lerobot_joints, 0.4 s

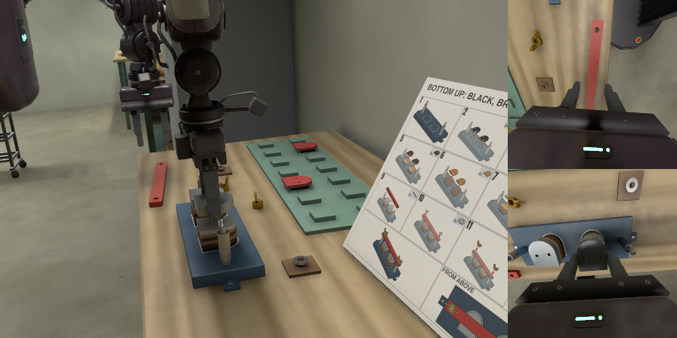R joints 100 38 -115 120 -69 -3 -5, 378 -134 98, 0 0 -100, -8 -100 0, 53. L joints 118 63 -134 134 -68 -4 -125, 332 248 115, 0 0 -100, -98 18 0, 46. Torso joints 800. Base. Camera 236 -891 398, 26 91 -31, 95 -30 -7
{"right_j1.pos": 99.8, "right_j2.pos": 37.7, "right_j3.pos": -115.4, "right_j4.pos": 120.0, "right_j5.pos": -69.5, "right_j6.pos": -2.9, "right_j7.pos": -5.4, "right_grip.pos": 48, "left_j1.pos": 117.7, "left_j2.pos": 62.7, "left_j3.pos": -133.7, "left_j4.pos": 133.7, "left_j5.pos": -67.9, "left_j6.pos": -4.0, "left_j7.pos": -124.7, "left_grip.pos": 42, "t1.pos": 799.6, "forward.pos": 0.0, "left.pos": 0.0, "turn_left.pos": 0.0}

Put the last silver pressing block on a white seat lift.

{"right_j1.pos": 99.0, "right_j2.pos": 37.5, "right_j3.pos": -115.9, "right_j4.pos": 119.5, "right_j5.pos": -68.9, "right_j6.pos": -3.7, "right_j7.pos": -5.8, "right_grip.pos": 40, "left_j1.pos": 111.5, "left_j2.pos": 62.7, "left_j3.pos": -131.4, "left_j4.pos": 131.8, "left_j5.pos": -66.8, "left_j6.pos": -7.3, "left_j7.pos": -126.1, "left_grip.pos": 42, "t1.pos": 801.5, "forward.pos": 0.1, "left.pos": 0.0, "turn_left.pos": 0.0}
